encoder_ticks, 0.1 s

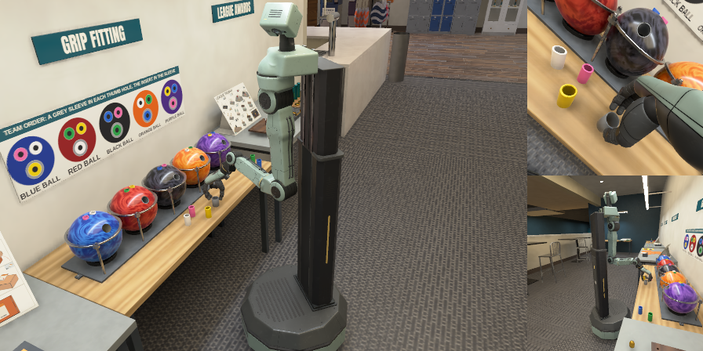R joints 64 -11 114 19 -71 -33, 326 -321 44, -1 0 -100, 85 -53 0, 42, tips 20 26 149, 31 87 150, 8 87 150, -13 49 80. Torso joints 660. Base. Camera 552 1426 1100, -24 -85 -48, -96 29 -4
2776,1925,3340,2267,1237,1674,42,20,26,149,31,87,150,8,87,150,-13,49,80,660,0,0,2048

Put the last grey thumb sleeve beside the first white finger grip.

2777,1924,3333,2269,1244,1672,34,20,29,149,31,81,150,8,82,150,-13,49,80,660,0,0,2048
